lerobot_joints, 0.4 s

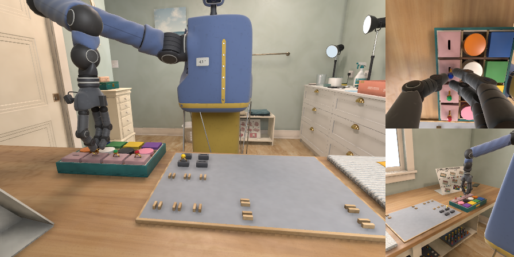R joints 119 51 -128 118 -69 7 -24, 670 -345 850, 3 -2 -100, -100 5 -3, 4, tips 0 -14 177, 15 15 179, -15 9 177. Torso joints 588. Base. Camera 1246 64 1059, -95 -15 -26, -15 99 -2
{"j1.pos": 119.2, "j2.pos": 51.1, "j3.pos": -128.2, "j4.pos": 118.2, "j5.pos": -69.0, "j6.pos": 6.7, "j7.pos": -24.3, "grip.pos": 2, "thumb_x.pos": 0.0, "thumb_y.pos": -14.2, "thumb_z.pos": 176.6, "index_x.pos": 15.2, "index_y.pos": 15.1, "index_z.pos": 178.8, "middle_x.pos": -15.2, "middle_y.pos": 8.8, "middle_z.pos": 177.3, "t1.pos": 588.0, "forward.pos": 0.0, "left.pos": 0.0, "turn_left.pos": 0.0}

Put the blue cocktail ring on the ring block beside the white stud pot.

{"j1.pos": 118.8, "j2.pos": 51.1, "j3.pos": -128.2, "j4.pos": 118.1, "j5.pos": -68.8, "j6.pos": 6.4, "j7.pos": -24.3, "grip.pos": 0, "thumb_x.pos": 0.0, "thumb_y.pos": -10.6, "thumb_z.pos": 175.4, "index_x.pos": 15.2, "index_y.pos": 8.4, "index_z.pos": 176.4, "middle_x.pos": -15.2, "middle_y.pos": 8.7, "middle_z.pos": 176.6, "t1.pos": 587.9, "forward.pos": 0.0, "left.pos": 0.0, "turn_left.pos": 0.0}
